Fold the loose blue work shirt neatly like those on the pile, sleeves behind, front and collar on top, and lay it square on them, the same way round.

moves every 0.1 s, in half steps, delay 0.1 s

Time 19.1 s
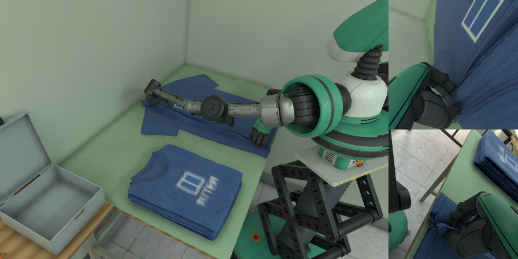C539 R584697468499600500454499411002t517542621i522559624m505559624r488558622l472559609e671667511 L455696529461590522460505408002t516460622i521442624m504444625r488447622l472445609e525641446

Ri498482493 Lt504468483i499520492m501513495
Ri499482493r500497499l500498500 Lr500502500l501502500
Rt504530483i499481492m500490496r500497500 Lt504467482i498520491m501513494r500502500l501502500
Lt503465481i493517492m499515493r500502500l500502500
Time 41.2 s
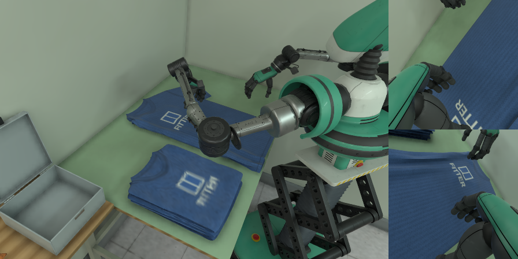C539 R580661513500600500401500488073t515503624i521590626m504591625r488591622l472592608e685622536 L507661489494600505429499429073t515497625i521409625m504409625r488409622l473411609e519630396

R514496578502524501500 L562494504493512492500
R512496566501520498500 L551496503495510493500
R509496546501514498500 L535496503497508494500
R506496526500508500500 L522498501
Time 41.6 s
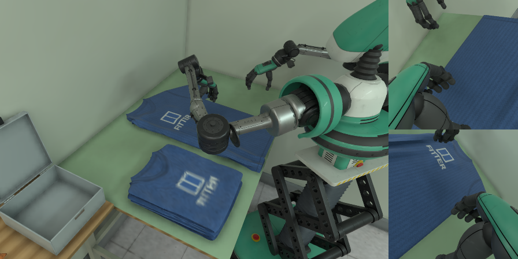C539 R583660529501600500400501504073t515503624i521590626m504591625r488591622l472592608e690621536 L519660490499600500424499435073t515497625i521409625m504409625r488409622l473411609e518629397

R502498513 L511498501
R501498503500502500500
L500500500
hold
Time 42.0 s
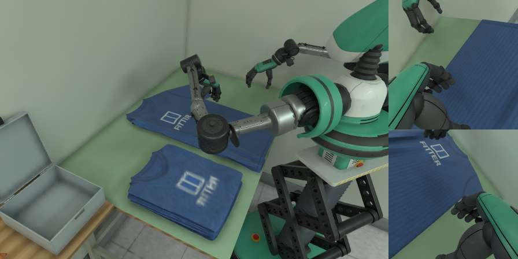C539 R584660531500600500400500507073t515503624i521590626m504591625r488591622l472592608e691621536 L522660490500600500423500436073t515497625i521409625m504409625r488409622l473411609e518629398

hold
B500500503
B500499509
B500498517
